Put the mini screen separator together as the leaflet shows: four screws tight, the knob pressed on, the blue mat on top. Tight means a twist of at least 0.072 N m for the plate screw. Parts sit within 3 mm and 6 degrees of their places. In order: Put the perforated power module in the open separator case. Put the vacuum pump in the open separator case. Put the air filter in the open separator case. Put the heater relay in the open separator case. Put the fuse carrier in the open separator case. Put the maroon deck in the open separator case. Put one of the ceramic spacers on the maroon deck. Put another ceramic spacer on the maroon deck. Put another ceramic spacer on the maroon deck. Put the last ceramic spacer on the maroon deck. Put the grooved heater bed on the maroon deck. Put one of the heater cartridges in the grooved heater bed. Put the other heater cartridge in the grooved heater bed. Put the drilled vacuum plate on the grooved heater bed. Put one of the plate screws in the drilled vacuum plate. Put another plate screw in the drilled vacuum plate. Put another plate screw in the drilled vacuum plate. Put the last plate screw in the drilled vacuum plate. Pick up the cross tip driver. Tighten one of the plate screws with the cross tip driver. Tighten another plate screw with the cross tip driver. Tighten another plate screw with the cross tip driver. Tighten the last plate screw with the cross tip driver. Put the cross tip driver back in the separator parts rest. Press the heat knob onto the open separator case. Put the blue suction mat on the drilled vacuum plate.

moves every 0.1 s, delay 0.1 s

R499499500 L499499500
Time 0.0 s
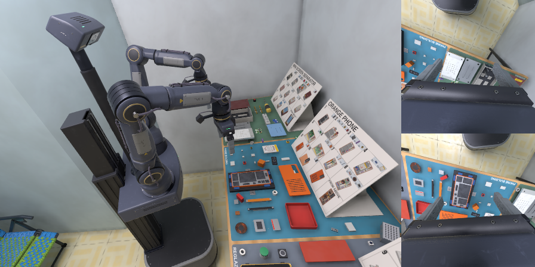C534 R501630413500600500474500597110e440546371 L483624501500600500474500597110e408546515

R501500496 L503500498500501499500
R504500490500501499500 L510502496501502497500
R511502478501503497500 L523506492502503494500
R519502466501505495500 L536510487502505491500
R525504454501507494500 L548513483503507488500
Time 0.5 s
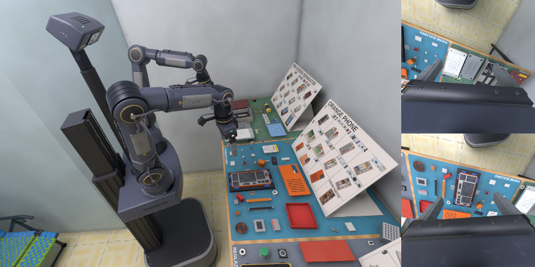C534 R505631405503600501478500598110e438546369 L492626498507600502478500598110e414547514

R529504448502507493500 L556514480503509486500
R530504445502508492500 L559514479502510485500
R531504443501508491500 L561514478502510484500
R531505444500508490500 L561514478501509483500
R531506445500507489500 L560514478501509483500
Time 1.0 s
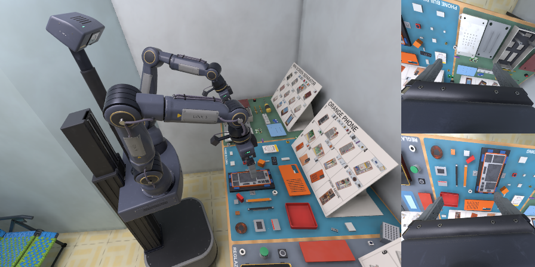C534 R521634377517599502491500600110e438547367 L522634487532595502494500600110e432553508

R532508444501508485500 L557515480500509485500
R533510445501508482500 L551515482500508487500
R530510452500507481500 L535512489500505490500
R529512458499506482500 L520508494
R520511472499504487500 L507503499
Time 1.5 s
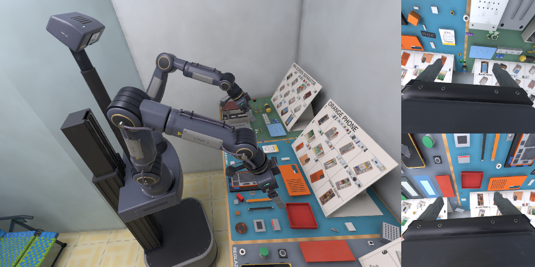C534 R537639350544590498504500600110e443549364 L544641479549587498505500600110e446560503

R511507487500502493500
R503503497
R500501501
hold
hold
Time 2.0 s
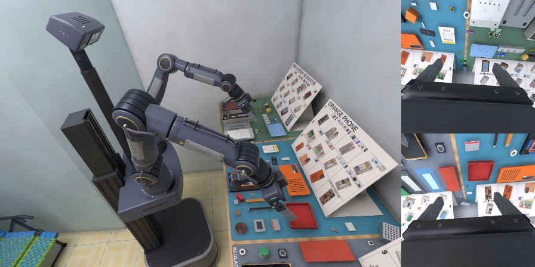C534 R540642346550587498506500600110e445550363 L545641479550587498505500600110e446561503

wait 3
R498498501 L497499501
hold
R498498501
hold
hold
B500499500
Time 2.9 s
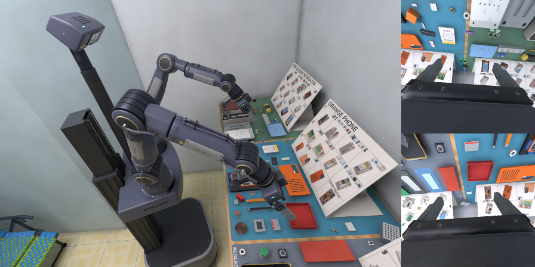C534 R539641346550587498505500600110e445550363 L544641479550587498505500600110e446560503

B503492503
B508480508
B514466513
R501501498500500500500 B519454516
B522446519
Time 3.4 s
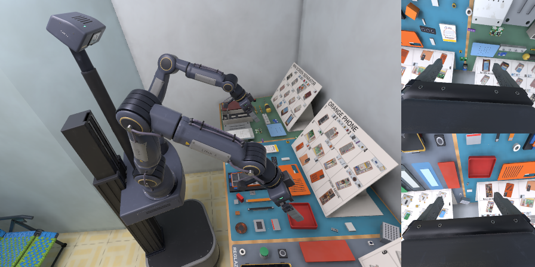C534 R548641342550587499503500600110e455550354 L549641475550587499503500600110e452561494

B523444521
B524443522
B523445520
B519454516
B515464513
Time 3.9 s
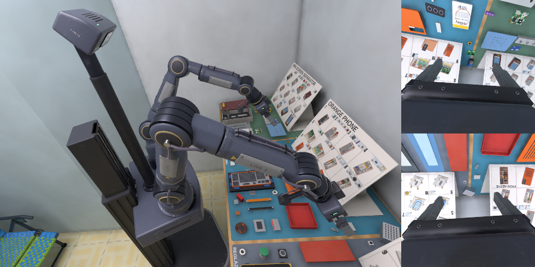C534 R574642329550587502496500600110e479550336 L566642461549587502496500600110e467560475

B509478509
hold
hold
hold
hold
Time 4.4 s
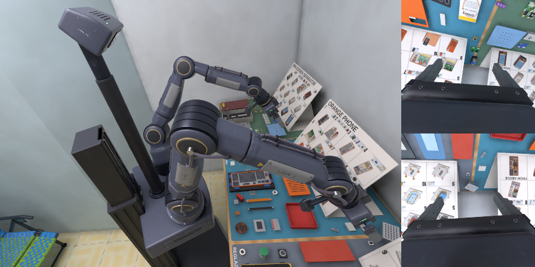C534 R580641327550587503494500600110e484550332 L569641459550587503493500600110e469560471

hold
hold
hold
R496503502500503502466
R494508504500508504500
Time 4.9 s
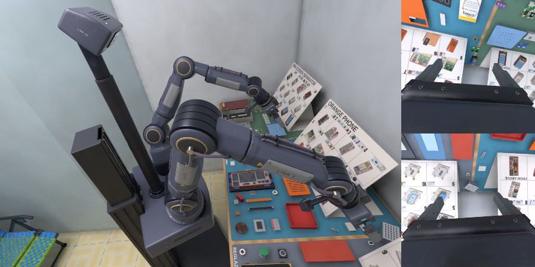C534 R581641326550587503494500600110e485550332 L570641458550587503494500600110e470560471

R489516507500515508500
R484522510501521512500
R480529513502527515500
R478532515503531517500
R478531515505530516500
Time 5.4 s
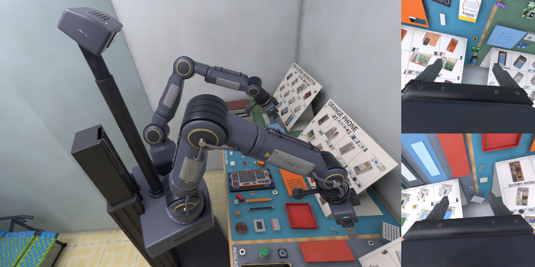C534 R574653331531595491528499596076e494552340 L570641459550587503493500600110e470560471

R481528514506526513500
R487519509505517508500
R493511506503509504500
R496504502
hold
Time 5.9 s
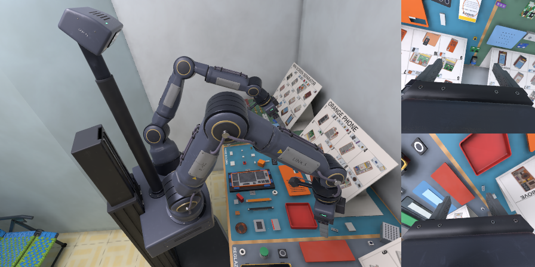C534 R568664336512599492558500581076e501555344 L570641459550587503494500600110e469560471

hold
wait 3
R500499500
hold
R499499500
hold
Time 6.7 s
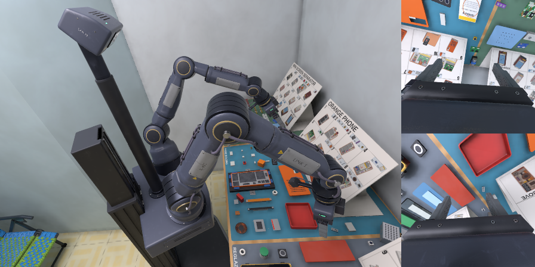C534 R568664336512599492558500582076e501555344 L570641459550587503494500600110e469560471

hold
R506500500
R515501500
R530504499501500500500
R544506498502500499500
R555508497
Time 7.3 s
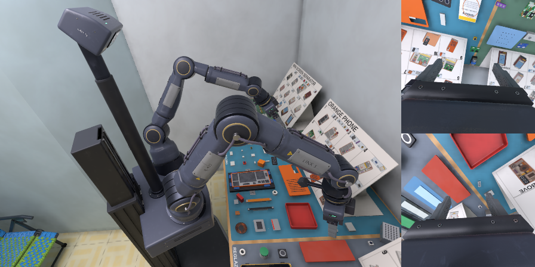C534 R580665335512599493558499581076e509561345 L570641459550587503493500600110e469560471

R560509497502500498500
R563510498502500498500
R561510497502499498500
R554511498502499498500
R542513498
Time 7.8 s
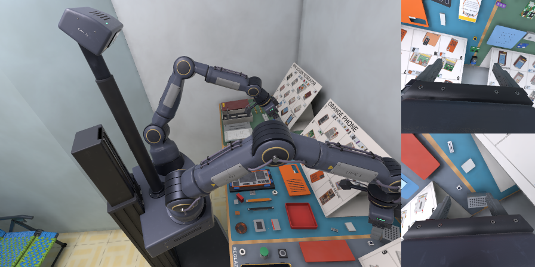C534 R610671333513599497557495582076e529584345 L570641459550587503494500600110e469560471

R525511499501500498500
R510507501
hold
hold
R499498500
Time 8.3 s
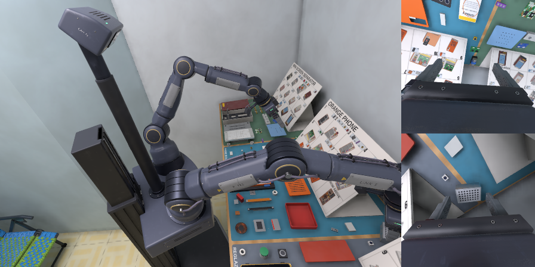C534 R617675333515599498557493582076e534593345 L570641459550587503494500600110e469560471

hold
R499499500
R499501501
R499504501
R500509500
R501513500
R501515500
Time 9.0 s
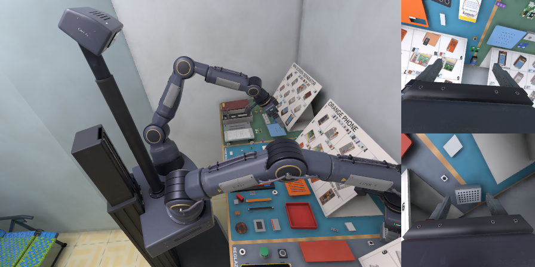C534 R618678333515599498557493582076e535596345 L570641459550587503494500600110e469560471

R501516500
R501511500
R500506501
R499502501
hold
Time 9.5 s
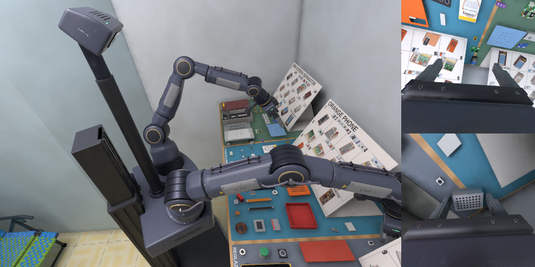C534 R619684333515599498557493582076e536600345 L570641459550587503494500600110e469560471

hold
hold
R499498500499500500460
R499498500499500500460
R498499501500500500460
hold
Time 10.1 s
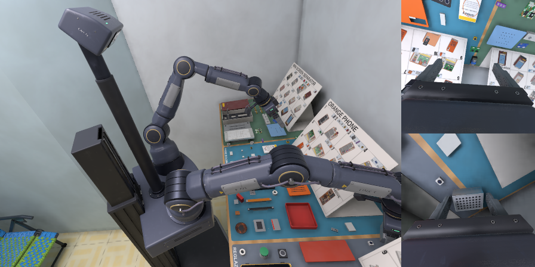C534 R619684333515599497557494582075e536600345 L570641459550587503494500600110e469560471

hold
R499498500500500499460
R499498500500500499490
R499498500500500500490
R499498500500500500490
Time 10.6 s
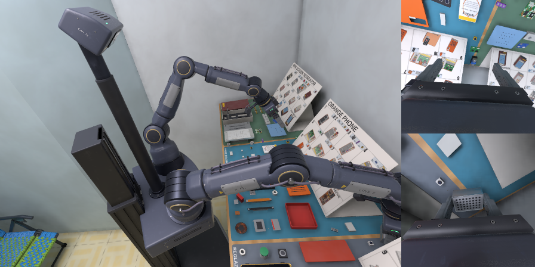C534 R618684333515599498557493582062e536600345 L570641459550587503494500600110e469560471

hold
hold
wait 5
R498498501
hold
hold
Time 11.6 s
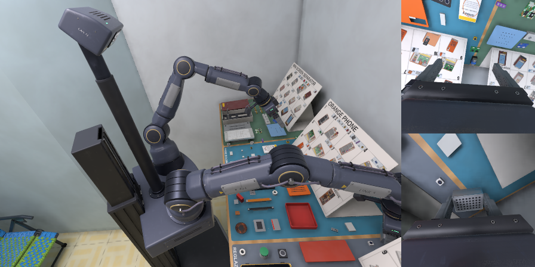C534 R618684333515599498557493582062e536599345 L570641459550587503494500600110e469560471

hold
R497491501
R494482501
R487472501
R477468501
R463471502
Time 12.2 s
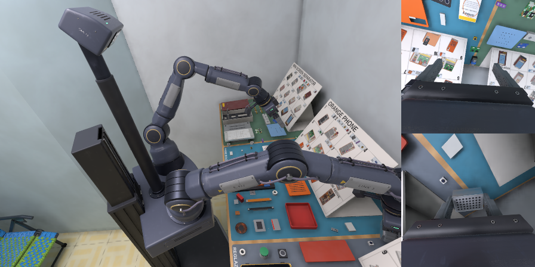C534 R615677333516599497557493582062e531588345 L570641459549587503493500600110e469560471

R450482504
R440490507500500501500
R436494513
R440493526500500503500
R448490539500500504500
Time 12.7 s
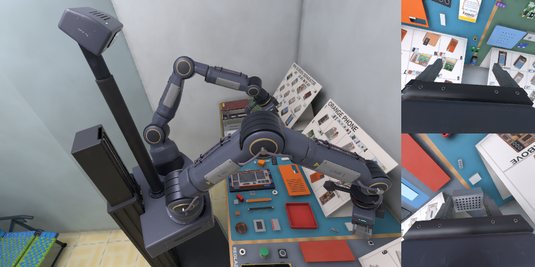C534 R592670336516599498557493582062e517568345 L570641458549587503494500600110e469560471

R461487552500500505500
R471486557501500505500
R478485558501500505500
R482486553501500505500
R486490538500500504500
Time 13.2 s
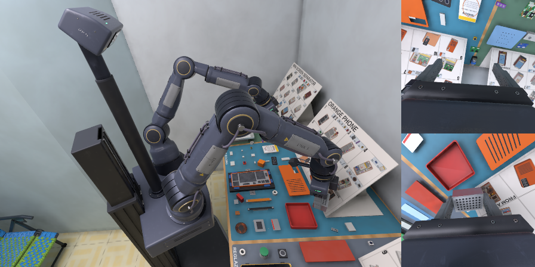C534 R573664361509600498558496582062e506557354 L570641459549587503493500600110e469560471

R491493525
R495496512
hold
hold
hold
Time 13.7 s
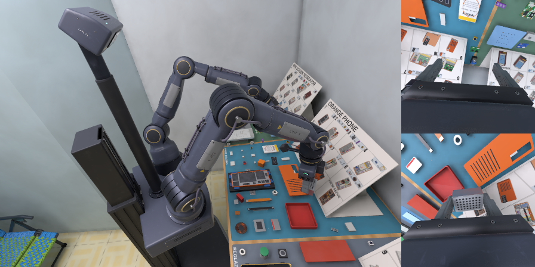C534 R570661373505600499558498582062e505556358 L570641459550587503494500600110e469560471

hold
hold
R500499500
hold
hold
R499499500
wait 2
B502504500
B505511500
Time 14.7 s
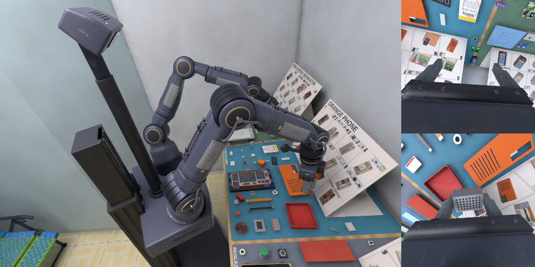C534 R570661373505600499558498582062e505556358 L570641459550587503493500600110e469560471

B509520500
R499499502500500500500 B512528500
B516537500
R498499501 B519544499
B522550499
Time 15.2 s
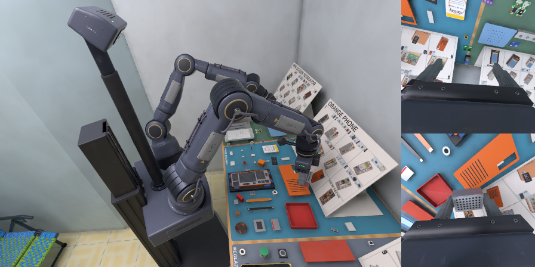C534 R570661387505600499558498582062e506556376 L570641473550587503493500600110e470560488

B525556500
B527560500
B528563500
B529566500
B530568500
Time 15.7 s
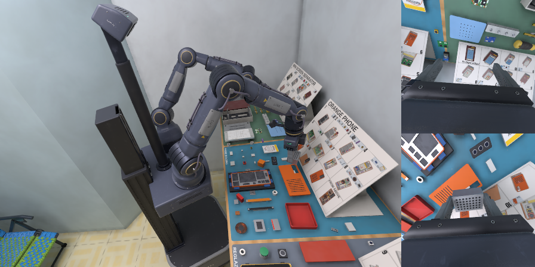C534 R571661416505600499558498582062e507556402 L572642502549587503494500600110e471560514

B530567499
B529568499
B528566500
B527562500
B526557500
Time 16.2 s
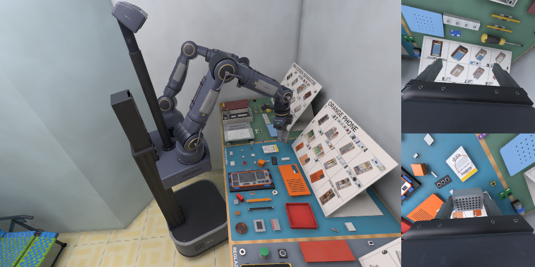C534 R573661458505600499558498581062e508556446 L573641544550587503494500600110e473560559

B523552499
B520546500
B517539500
B515532500
B511524500
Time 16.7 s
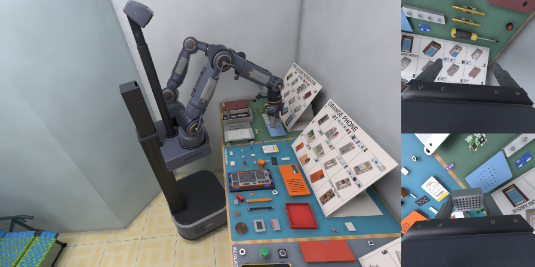C534 R574661484505600499558498581062e509556471 L574641570550587503494500600110e474560584

B507516500
hold
hold
hold
hold
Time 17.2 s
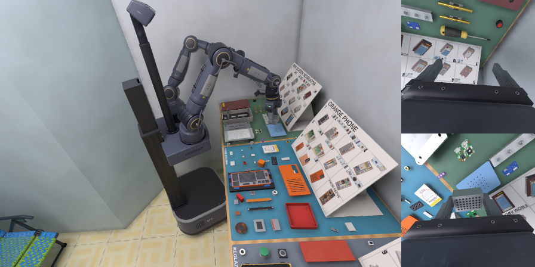C534 R574661490505600499558498581062e509556475 L574641575550587503494500600110e474560588

hold
hold
hold
R498495501 L496504504500501504500
R497491502500501500500 L492510509499502509500
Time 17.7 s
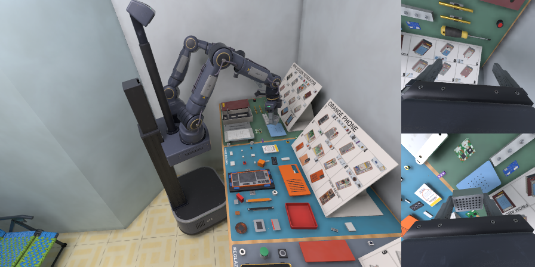C534 R574661490505600499558498581062e509556475 L574642576549587503494500600110e474561589

R495487507500504500500 L487521518499504518500
R490487514499508499500 L482530525499506525500
R481491529498515499500 L479535529499506529500
R472496542498521499500 L479534528499506528500
R468498549498525499500 L485523519500504519500
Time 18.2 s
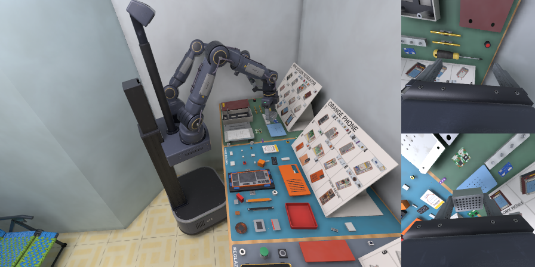C534 R569657499505600497570499571062e503553481 L567655587513599500503500600110e486575595

R466499550498527499500 L492512509500502509500
R464498551498527499500
R465499551498527499500
R465499551497528500500 L499499500501500500500
R466500550497528500500
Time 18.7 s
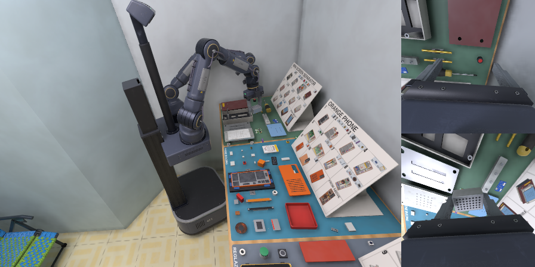C534 R552656525504599490595499531062e494552500 L564660590500600499506501600110e489579595

R470502544498524500500
R473506538499520500500
R482517522499514500500
R490530509500508500500
R496541498
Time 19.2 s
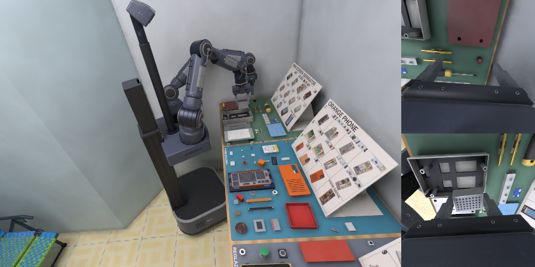C534 R540661544500599485600500496062e490557515 L564660591500600500506500600110e489579595

R498543494
R499534494
R499521496500500500500 L499499499
R499509498
hold
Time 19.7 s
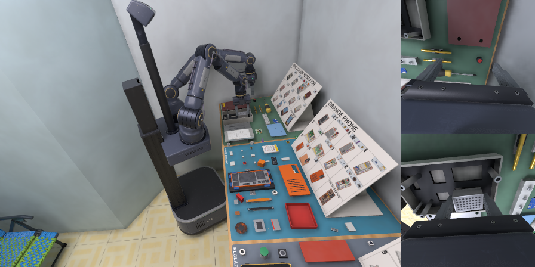C534 R539679542499599486600500495062e495563521 L564660591500600500506500600110e489579595

hold
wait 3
L500500499
hold
hold
hold
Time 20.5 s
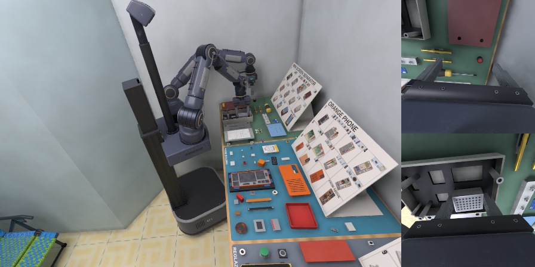C534 R539679542499599486600500495062e495563521 L565660590500600500506500600110e489579594

R500499499500500498500 L499499499
R500499498500500496500
R500499498500500495500
R499499499500500495500
hold
hold
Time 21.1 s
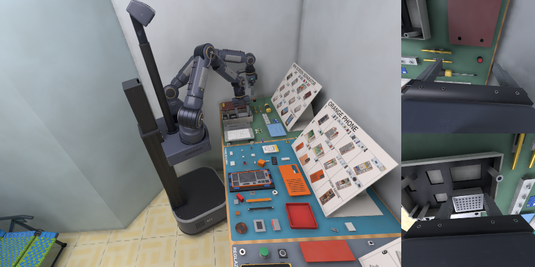C534 R539679542506599486600493495062e492562522 L565660590500600500506500600110e489579594

hold
R499500499
R499501499
R499502499
R500502499
R499503499
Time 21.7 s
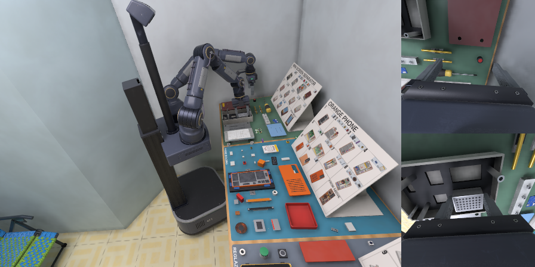C534 R539680541506599486600493495062e492563522 L565660590500600500506500600110e489579594

R499503500
R499504500
R500504500
hold
R499500499
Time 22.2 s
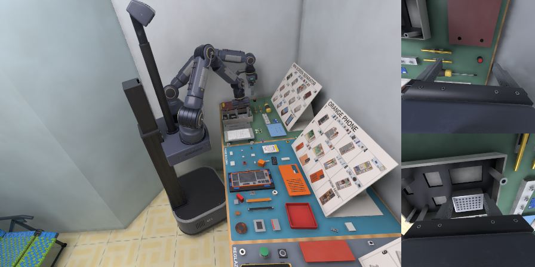C534 R539682542506599486600493495062e493564523 L565660590500600500506500600110e489579594

R499499499
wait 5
R499499500500500500510
R499499500500500500503
R499498500
R499493499
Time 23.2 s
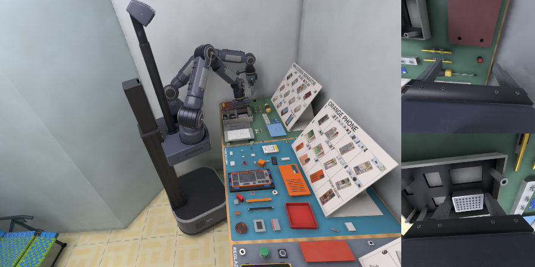C534 R539682542506599486600493495068e493564523 L565660590500600500506500600110e489579594

R500489499
R499487499
R499489499
R499494499
R500498499
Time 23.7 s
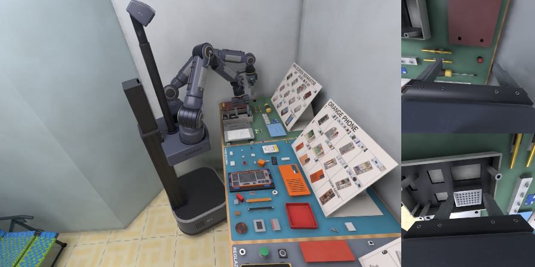C534 R539677541506599486600493495065e491561521 L565660590500600500506500600110e489579594

hold
hold
hold
R499493500501500500477
R499484500
R500471499500499500500
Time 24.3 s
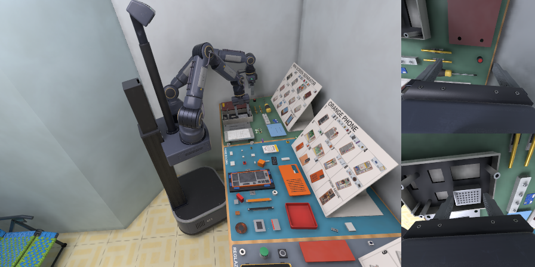C534 R539674542506599487600493494055e490560519 L565660590500600500506500600110e489579594

R501464496499498500500
R505467490499493500500
R510478480499487500500
R519489465498477501500
R525496453498469501500
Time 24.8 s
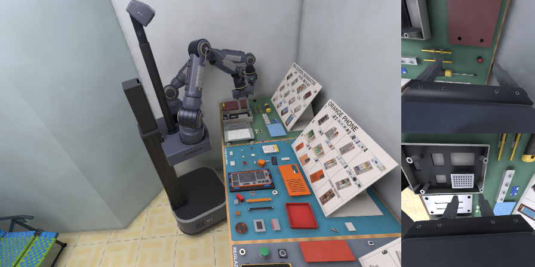C534 R544661534508599486599494513042e489553508 L565660590500600500506500600110e489579594

R530499446497464501500
R529499446497464500500
R530499446497463500500
R530499445497462499500
R530499447497463499500
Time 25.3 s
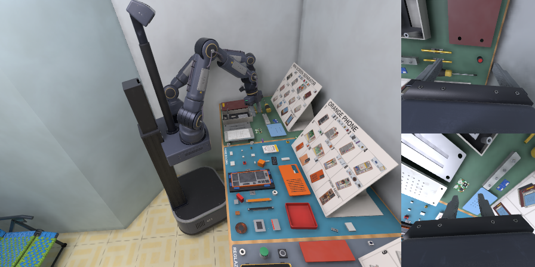C534 R559661506515598489571497571042e497550487 L565660590500600500506500600110e489579594

R530499446497463498500
R530499447497464498500
R529499448497464498500
R524502459498471498500
R517505471499479498500
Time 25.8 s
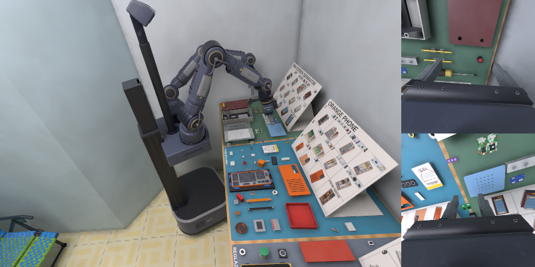C534 R574662480523597497517499599042e503553467 L565660590500600500506500600110e489579594

R509506486499488499500
R504504495
R501502500
hold
hold
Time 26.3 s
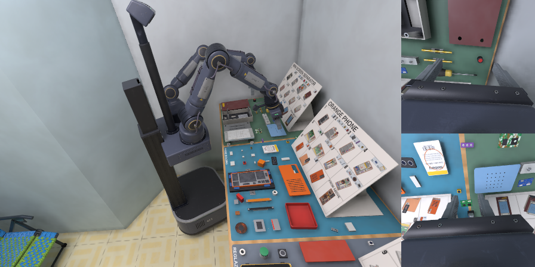C534 R576664476524597499506500600042e505554465 L565660590500600500506500600110e489579594

hold
hold
hold
R498499500
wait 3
R505500500
R514502500
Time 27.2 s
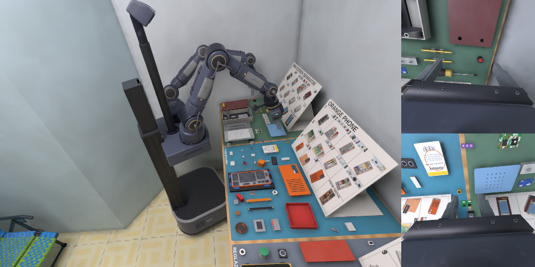C534 R576664476524597498506500600042e505554465 L565660590500600500506500600110e489579594

R528504499
R540506498
R551508498500501499500
R557509498
R560509497500501499500
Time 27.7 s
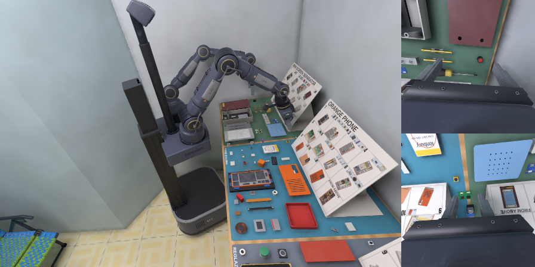C534 R596667475524597498507500600042e520566468 L565660590500600500506500600110e489579594

R557509497
R551511497
R542512498500501499500
R525508499
R510504501
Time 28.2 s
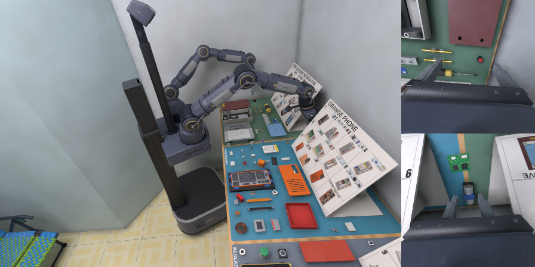C534 R622673473524597498508500600042e536587470 L565660590500600500506500600110e489579594

hold
hold
hold
R499501500500499500500
R500504500
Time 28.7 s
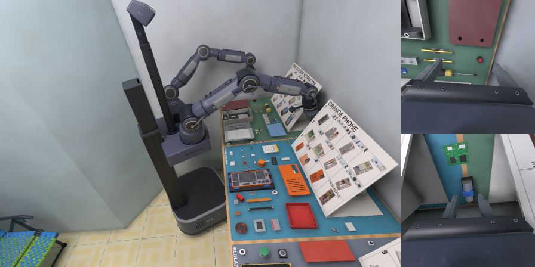C534 R623674473524597498508500600042e536587470 L565660590500600500506500600110e489579594

R501510500500499500500
R502514501500499500500
R503516500500499500500
R503515500
R502512500
